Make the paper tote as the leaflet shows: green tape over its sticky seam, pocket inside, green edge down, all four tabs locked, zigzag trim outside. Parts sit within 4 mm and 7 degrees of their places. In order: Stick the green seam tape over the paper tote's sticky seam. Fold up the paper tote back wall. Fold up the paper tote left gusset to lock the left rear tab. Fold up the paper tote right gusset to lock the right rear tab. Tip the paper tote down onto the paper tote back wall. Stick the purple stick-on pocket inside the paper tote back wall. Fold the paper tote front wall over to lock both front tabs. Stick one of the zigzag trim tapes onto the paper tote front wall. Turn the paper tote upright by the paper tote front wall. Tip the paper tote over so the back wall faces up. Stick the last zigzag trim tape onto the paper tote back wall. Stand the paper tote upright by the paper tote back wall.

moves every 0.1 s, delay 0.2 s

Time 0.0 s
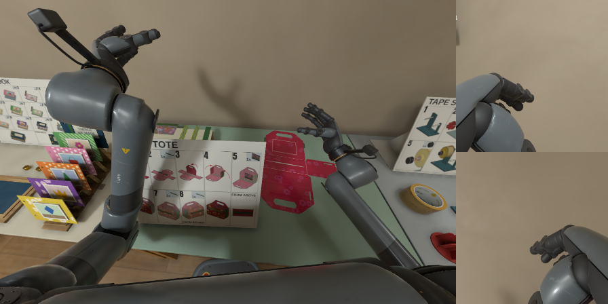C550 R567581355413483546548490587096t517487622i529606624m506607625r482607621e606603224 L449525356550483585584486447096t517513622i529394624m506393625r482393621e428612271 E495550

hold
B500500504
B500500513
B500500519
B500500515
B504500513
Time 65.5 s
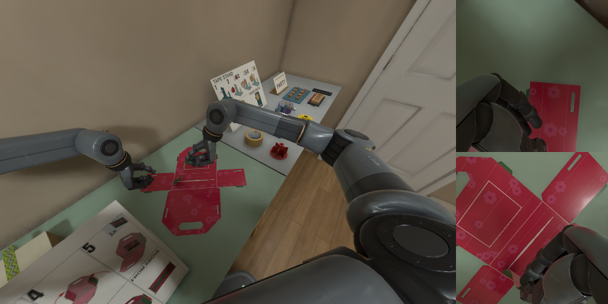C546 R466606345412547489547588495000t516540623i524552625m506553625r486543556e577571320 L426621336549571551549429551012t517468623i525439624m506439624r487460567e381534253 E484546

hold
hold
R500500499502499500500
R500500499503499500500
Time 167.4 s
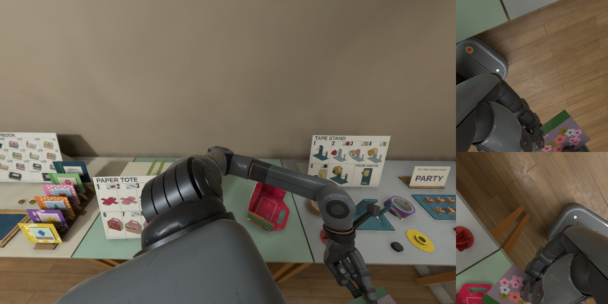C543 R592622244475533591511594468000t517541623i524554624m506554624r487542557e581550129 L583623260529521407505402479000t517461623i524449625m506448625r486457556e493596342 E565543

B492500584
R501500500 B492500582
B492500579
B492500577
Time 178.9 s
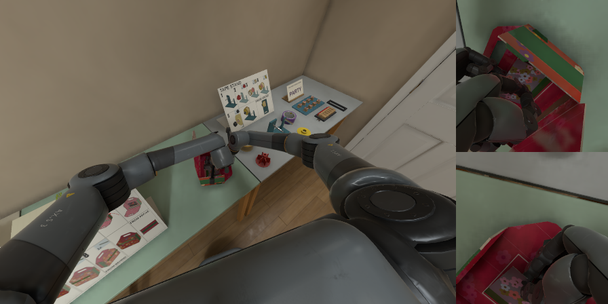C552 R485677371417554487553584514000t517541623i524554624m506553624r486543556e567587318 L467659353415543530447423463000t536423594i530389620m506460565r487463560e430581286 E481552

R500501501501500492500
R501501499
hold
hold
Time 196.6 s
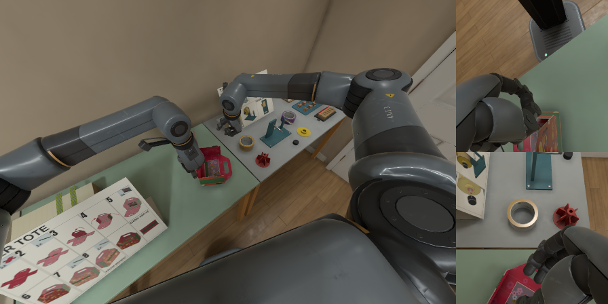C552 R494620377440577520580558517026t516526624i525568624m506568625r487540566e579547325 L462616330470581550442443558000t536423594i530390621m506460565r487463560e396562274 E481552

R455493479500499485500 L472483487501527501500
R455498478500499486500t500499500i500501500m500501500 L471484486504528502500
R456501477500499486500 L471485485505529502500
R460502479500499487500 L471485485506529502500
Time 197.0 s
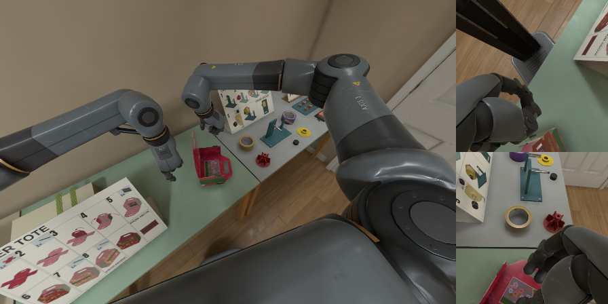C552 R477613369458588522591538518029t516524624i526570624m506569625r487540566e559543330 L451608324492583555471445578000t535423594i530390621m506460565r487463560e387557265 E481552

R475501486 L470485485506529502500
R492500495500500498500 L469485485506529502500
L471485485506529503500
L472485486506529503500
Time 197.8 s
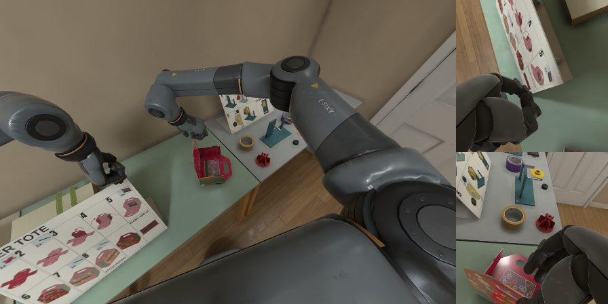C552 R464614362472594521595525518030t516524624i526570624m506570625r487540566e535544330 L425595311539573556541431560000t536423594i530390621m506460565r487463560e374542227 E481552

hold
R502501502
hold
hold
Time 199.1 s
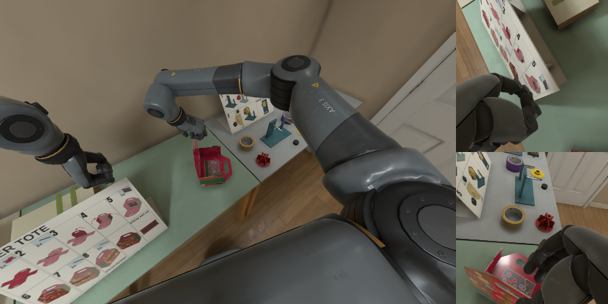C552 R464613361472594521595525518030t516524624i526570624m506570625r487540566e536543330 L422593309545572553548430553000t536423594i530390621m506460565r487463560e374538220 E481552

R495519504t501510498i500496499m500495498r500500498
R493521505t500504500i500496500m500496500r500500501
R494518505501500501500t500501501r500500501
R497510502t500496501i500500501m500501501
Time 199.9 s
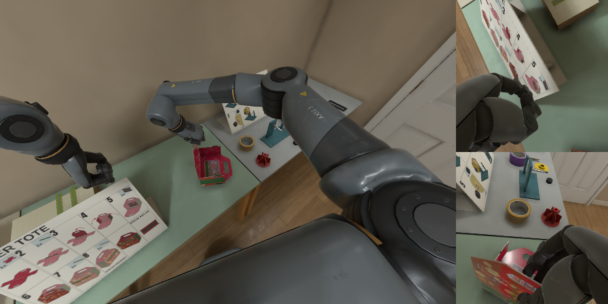C552 R461623363471593522595525518016t517532623i525565624m506563624r487540566e532549329 L422593309545572553548430553000t536423594i530390621m506460565r487463560e375538220 E481552

Rt500503499i500499500m500499500r500499500
Rt501512497i500496499m500496499r500500498
Rt500503500i500495500m500496500r500500499
Rt500502500i500498500m500499500
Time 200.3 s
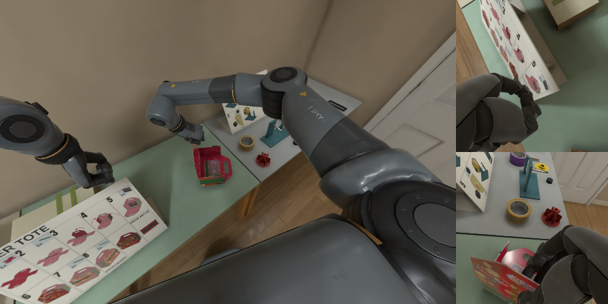C552 R461623363471593522595525518013t517533623i525563624m506562624r487540567e532549329 L422593309545572553548430553000t536423594i530390621m506460565r487463560e375538220 E481552

Rt501508497i500494498m500496498r500500498
Rt500499500i500499500m500499500r500500501
Rt500506498i500496499m500496499r500500499
Rt501513495i499492497m500493497r500500497
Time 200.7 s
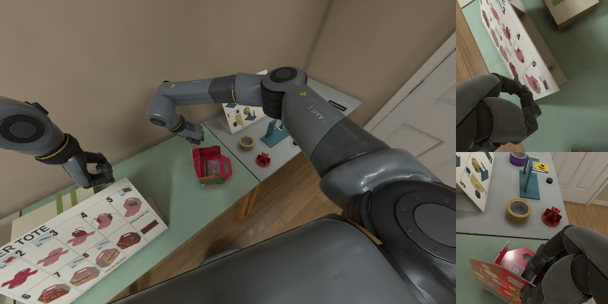C552 R461623363471593522595525519001t518540621i524557623m506558623r487540565e532549329 L422593309545572553548430553000t536423594i530390621m506460565r487463560e374538220 E481552

Rt502519492i499490496m500491496r500500497
Rr500500497
Ri499491497m500491496r500500497
Rt503517493i499490497
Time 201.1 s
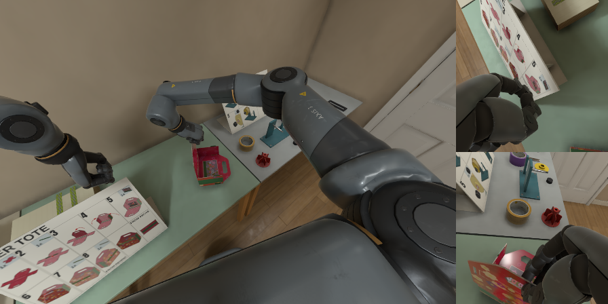C552 R461623363471593522595525519000t517542621i524556623m506556623r487540563e532549329 L422593309545572553548430553000t536423594i530390621m506460565r487463560e374538220 E481552

R500500500r500500497
Rt503518492i499490496m500491496
hold
Rt503519492i499489496m500490496r500501498
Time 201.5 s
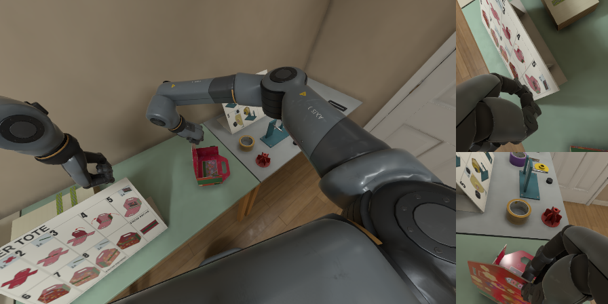C552 R461623363471593522595525519000t517541621i524555624m506555623r487540559e532549329 L422593309545572553548430553000t536423594i530390621m506460565r487463560e374538220 E481552

hold
R504501500500500501500
R521504502499501507500m500491495r500502499
R537509505497502512500
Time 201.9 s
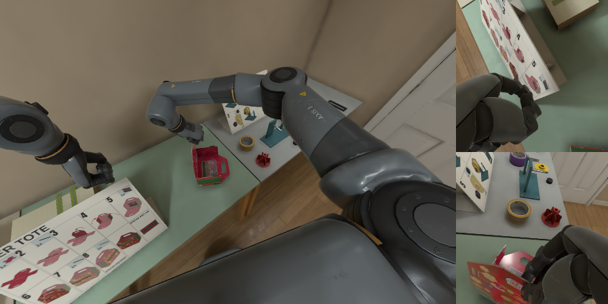C552 R461623363471593522595525519000t517541622i524555624m506555624r487541557e532549329 L422593309545572553548430553000t536423594i530390621m506460565r487463560e374538220 E481552

R544514505496503515500
R544518504496504517500 L503499501
R541521504495504517500
R537523504495503516500
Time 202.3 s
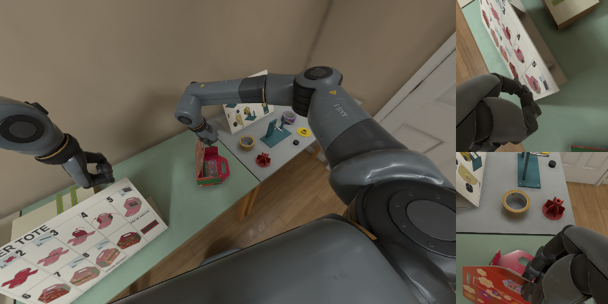C552 R475626365455587520589543514000t517542622i524555624m506555623r486543556e550549331 L422593309545572553548430553000t536423594i530390621m506460565r487463560e374538220 E481552

R533527503496503516500
R530531503495503515500 L499500499
R527534503494502515500
R525537503495502516500
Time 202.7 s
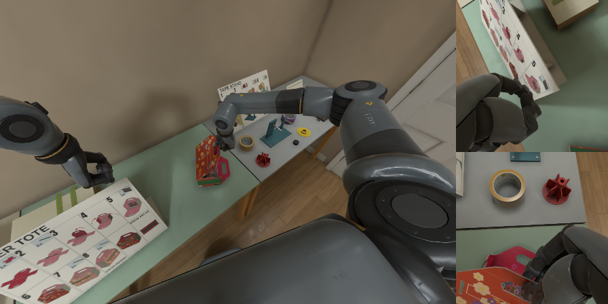C552 R490637367436575518577564507000t517542621i524555624m506555623r486543556e575554327 L422593310545572553548430553000t536423594i530390621m506460565r487463560e375538221 E481552

R521537502495501516500
R517534502495501514500
R511525502497501508500
R504515501498501502500 L500500500
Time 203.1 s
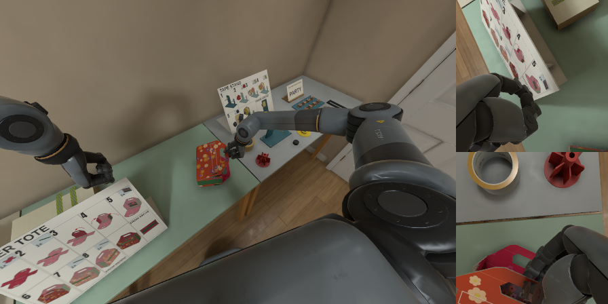C552 R500652368421559514560580499000t517543621i524555624m506556624r486543556e587563319 L422593309545572553548430553000t536423594i530390621m506460565r487463560e374538220 E481552

R501510500498501499500
R501509500
R501506500499500499500t503516493i499488495m500489494
hold
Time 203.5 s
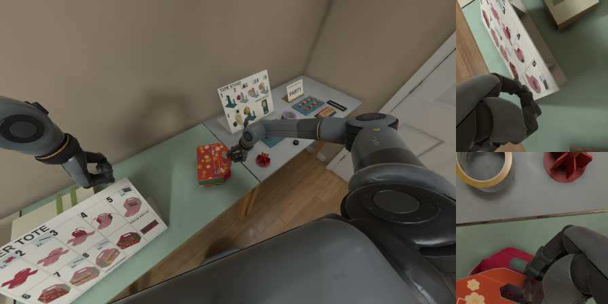C552 R502659369418556513556582496000t517543621i524556624m506556624r486543556e588569317 L423593309545572553548430553000t536423594i530390621m506460565r487463560e375538221 E481552

hold
L500500500
R500501500
R500503500500500501500
R500505500499500503500
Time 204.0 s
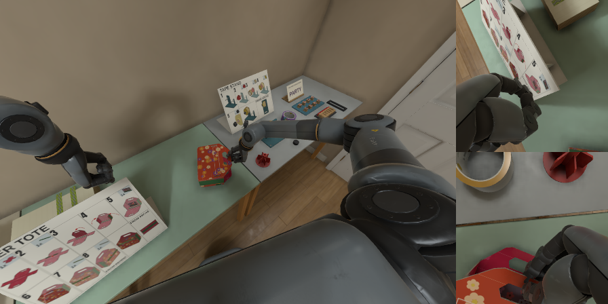C552 R502660369419557513557582495000t517543621i524556624m506556624r486543556e588570317 L422593310545572553548430553000t536423594i530390621m506460565r487463560e374538221 E481552

R500506500499500504500
R501506500500500504500
R501506500499500503500
R501507500499500503500
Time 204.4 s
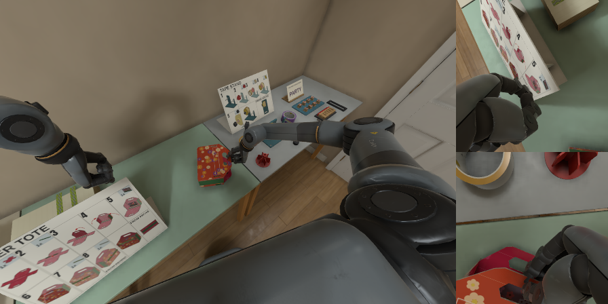C552 R502662369416554512553584495000t517543621i524556624m506556624r486543556e588572316 L422593310545572553548430553000t536423594i530390621m506460565r487463560e374538221 E481552

R500507500500500504500
R500506500500500504500
R500507500499500503500
R500508499499501503500
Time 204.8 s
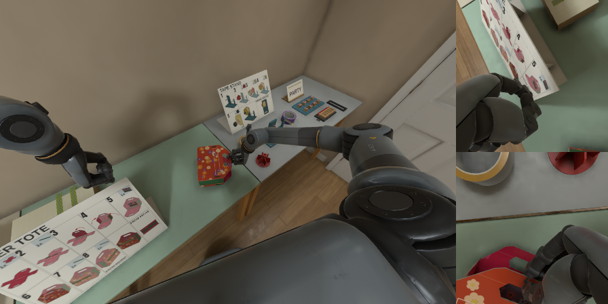C552 R502664369413549512548587494000t517543621i524556624m506556624r486543556e589575314 L422593310545572553548430553000t536423594i530390621m506460565r487463560e374538221 E481552

R499500500500500499500
hold
R498499501500500498500
R499500500
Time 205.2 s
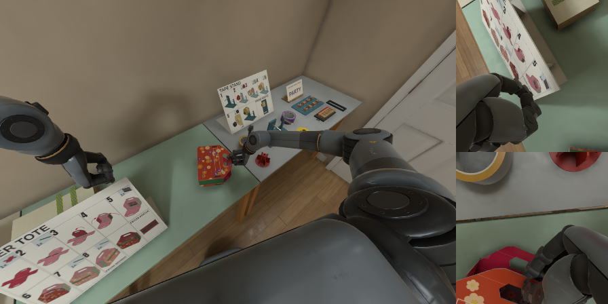C552 R502665369412546512546589494000t517542621i524555624m506555624r486543556e589577314 L422593310545572553548430553000t536423594i530390621m506460565r487463560e374538221 E481552

hold
hold
R500501500500500499500t503512495i499491496m500492495
Rt501504499i500497499m500497499
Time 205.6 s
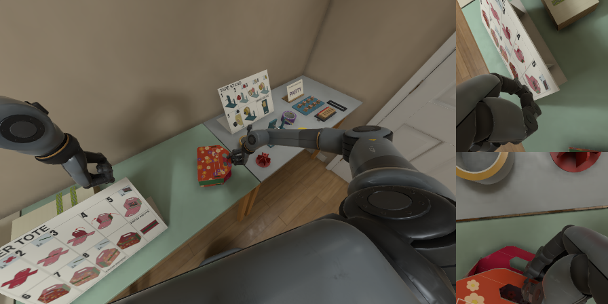C552 R502665369413547512547588494000t517542621i524555624m506555624r486543556e589576314 L422593310545572553548430553000t536423594i530390621m506460565r487463560e374538221 E481552

Rt500499500i500501500m500501500
Rt500499500i500501500m500501500
Rt500498500i500502500m500502500
Rt500498500i500502500m500502500
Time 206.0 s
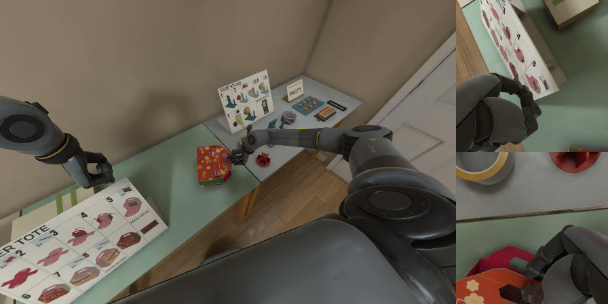C552 R502665369413548512548588494000t517541621i524557625m506557624r486543556e589576314 L422593310545572553548430553000t536423594i530390621m506460565r487463560e374538221 E481552

R499500500
hold
Rt500498500i500502500m500502500
Rt500493501i500505500m500504500r500498504
Rt500491502m500504500r500497506
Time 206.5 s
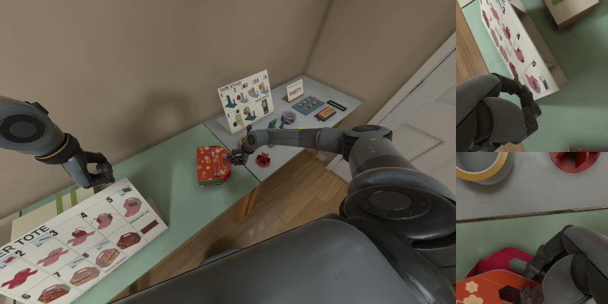C552 R502665369413548512548588494004t517538622i525559625m506559624r486543556e589576314 L422593310545572553548430553000t536423594i530390621m506460565r487463560e374538220 E481552

Rt500494501m500503500r500498507
R502499500t500496501i500503500m500503500r500499506
R507496499t500496500i500504500m500504500r500500504
R512493498r500500503
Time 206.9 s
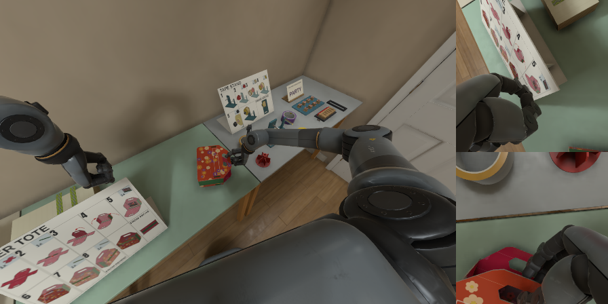C552 R502665369413548512548588494016t517530623i525563625m506563624r487540563e589576314 L422593310545572553548430553000t536423594i530390621m506460565r487463560e374538220 E481552

R518489497t500495500i500504500m500504500
R521488496
R514492497
R505498499
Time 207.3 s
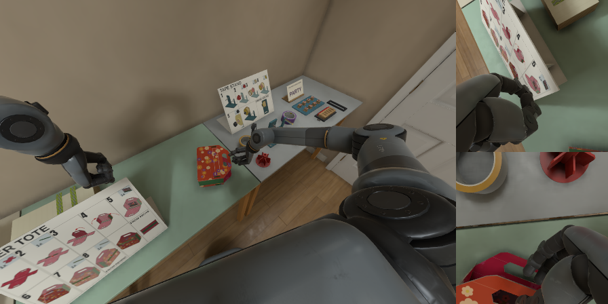C552 R509661368413548512548588494026t517526623i525568625m506568624r487540566e593573312 L422593310545572553548430553000t535423594i530390621m506460565r487463560e374538220 E481552

hold
hold
hold
hold
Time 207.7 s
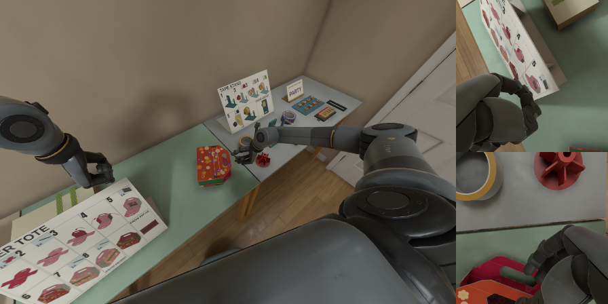C552 R511660367413548512548588494028t517524623i526569625m506569624r487540567e596571311 L422593310545572553548430553000t536423594i530390621m506460565r487463560e374538220 E481552

R501500500
hold
hold
hold
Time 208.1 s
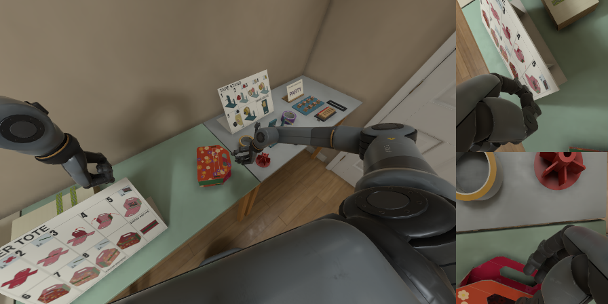C552 R511660368413548512548588494028t517524623i526569625m506569624r487540567e596571311 L422593310545572553548430553000t536423594i530390621m506460565r487463560e374538221 E481552

R498479497499500501500
R496458493498500503500
R495450492497500504500
R495451491497500504500
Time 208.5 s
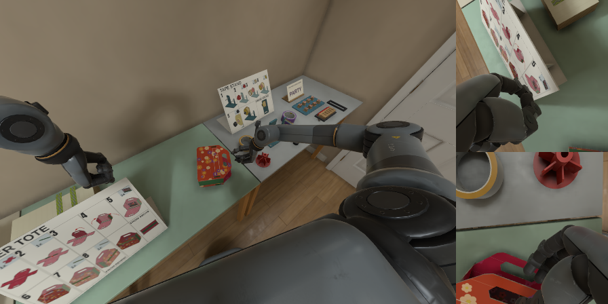C552 R511654366413547512547588493028t517524623i526569625m506569624r487540567e597569310 L422593309545572553548430553000t536423594i530390621m506460565r487463560e374538220 E481552

R494450492497500505500
R494451492498500504500
R494451492
R494452492501500500500
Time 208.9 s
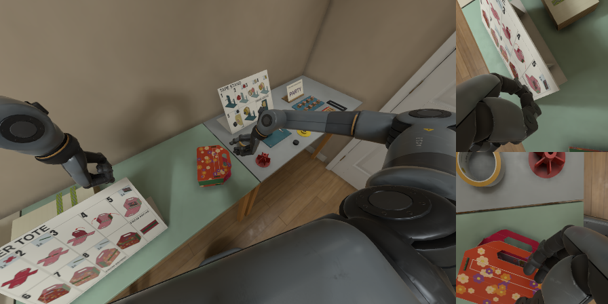C552 R508632363410542510541591489028t517524623i526569625m506569624r487540567e603559308 L422593310545572553548430553000t536423594i530390621m506460565r487463560e374538221 E481552

R494451492502499499500
R494451492502499498500
R494451492502500498500
R495455492502500498500
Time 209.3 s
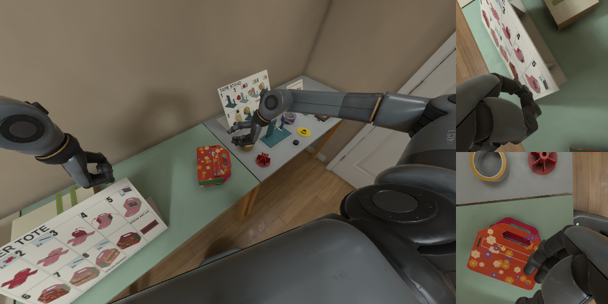C552 R506610359410542511542590491028t517524623i526569625m506569624r487540567e606549305 L422593310545572553548430553000t536423594i530390621m506460565r487463560e374538221 E481552

R497472495
hold
hold
hold
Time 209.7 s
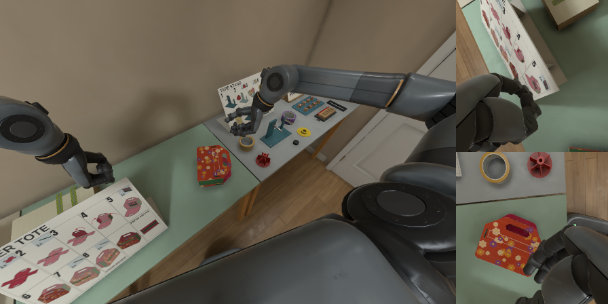C552 R504595356411544512544590493028t517524623i526569625m506569624r487540567e607541303 L422593310545572553548430553000t536423594i530390621m506460565r487463560e375538221 E481552

hold
hold
B500500504
B500500512
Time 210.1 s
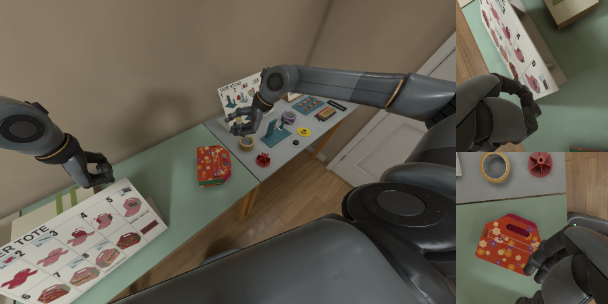C552 R504595356411544512544590493028t517524623i526569625m506569624r487540567e607541303 L422593309545572553548430553000t536423594i530390621m506460565r487463560e374538220 E481552

B500500523
R498499500 B500500533
Re500496500 L498500499 B500500541
B500500548
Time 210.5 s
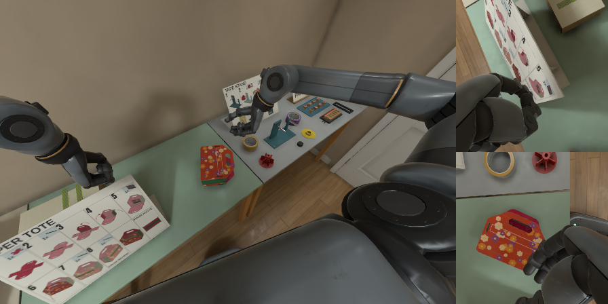C552 R504595356411544512543590493028t517524623i526569625m506569624r487540567e608542301 L422593309545572553548431553000t536423594i530390621m506460565r487463560e374538222 E481552

B500500554
B500500560
R500501500500499500500 L500500499 B500500566
B500500571
